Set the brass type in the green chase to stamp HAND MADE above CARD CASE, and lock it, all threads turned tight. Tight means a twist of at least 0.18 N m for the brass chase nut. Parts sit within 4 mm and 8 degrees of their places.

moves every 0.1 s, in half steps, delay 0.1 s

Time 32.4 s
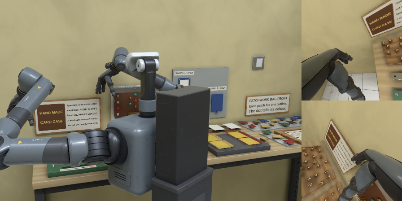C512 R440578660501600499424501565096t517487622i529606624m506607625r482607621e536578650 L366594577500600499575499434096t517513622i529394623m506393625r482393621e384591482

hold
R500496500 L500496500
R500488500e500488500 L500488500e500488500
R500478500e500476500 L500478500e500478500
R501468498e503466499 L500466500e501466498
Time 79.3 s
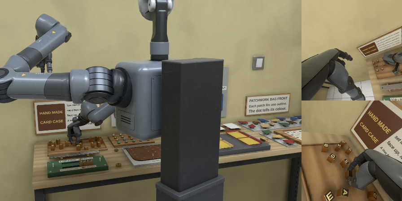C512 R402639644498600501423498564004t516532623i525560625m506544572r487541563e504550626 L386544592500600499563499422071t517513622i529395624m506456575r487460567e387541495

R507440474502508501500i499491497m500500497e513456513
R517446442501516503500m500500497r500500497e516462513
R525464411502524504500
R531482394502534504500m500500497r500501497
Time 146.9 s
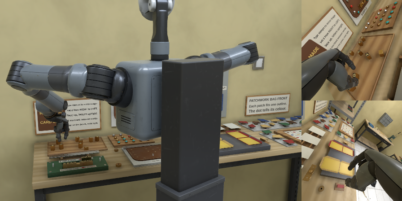C512 R555591648500600500600500498012t516526623i525566625m506544575r487540567e604522604 L389629626498600503473502404013t517474623i525433625m506456575r487460566e392542524

L479518529498516496500
L489520514498508499500
L495512504
L497502501500500500500
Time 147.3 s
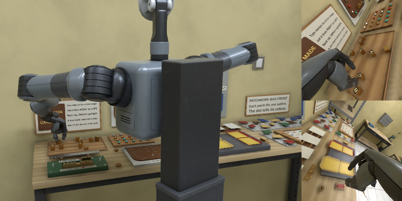C512 R554591649500600500600500498012t516526623i525566625m506544575r487540567e604522604 L385633631500600501464501407013t517474623i525433625m506456575r487460566e396550530

L498500499
hold
hold
hold
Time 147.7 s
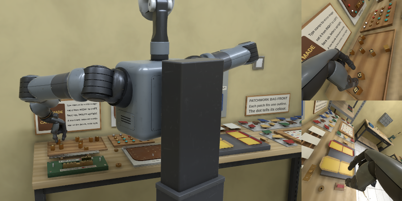C512 R554591648500600500600500498012t516526623i525566625m506544575r487540567e604522604 L385633631501600501464501407013t517474623i525433625m506456575r487460566e396551531

L504504498
L508512495
L508520495
L507524497499500502500
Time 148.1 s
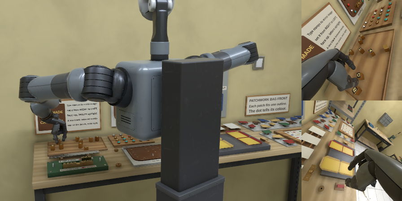C512 R555591648500600500600500498012t516526623i525566625m506544575r487540567e604522604 L386635631500600501464501407013t517474623i525433625m506456575r487460566e396552530

L503524499
L502520501t500498500i500503500
L502512501t500496500i499505500
Li499506500
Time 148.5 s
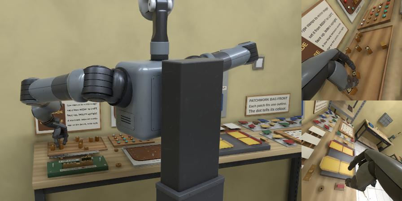C512 R554591648500600500600500498012t516526623i525566625m506544575r487540567e604522604 L387639631500600501464500407011t517473623i525435625m506456575r487460566e397554531

Lt500497501i499506500
Lt500497501i499506500
Lt501500500i500503500
Lt501496498i500505498m500500499
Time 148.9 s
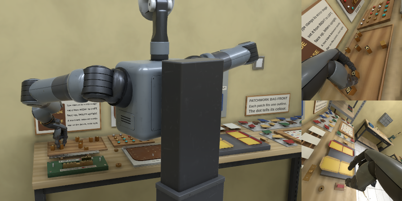C512 R554591648500600500600500498012t516526623i525566625m506544575r487540567e604522604 L387640631500600501464501407006t516471624i525440626m506456575r487460566e397554531

Lt501491497i499508496m500500497r500500498
Lt501488497i499510496r500500497
L498490499m500500497r500500497e498484499
L501474498m500500497r500500497e493476496
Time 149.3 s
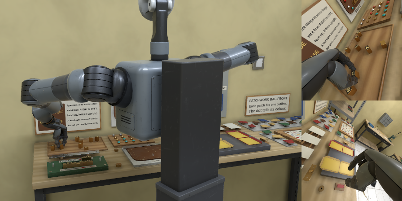C512 R554591648500600500600500498012t516526623i525566625m506544575r487540567e604522604 L387640631500600501464500407005t516470623i525441625m506456572r487460564e397553531

L505454492500496500500m500500497r500500497
L511442483501492498500m500500497r500500497
L520450465503482499500
L530468450503474499500m500500497r500499497e480414451
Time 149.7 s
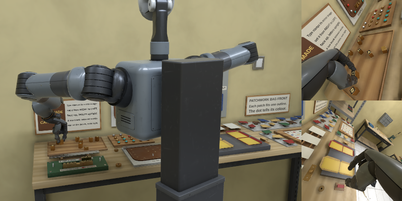C512 R554591648500600500600500498012t516526623i525566625m506544575r487540567e604522604 L388630629500600501468501405004t516469623i525441625m506456568r487460560e392542524

L533482443504472498500e487420458
L532490451503474495500m500500497r500499498e491450458
L532500459502476494500e486500448
L528502464503478495500
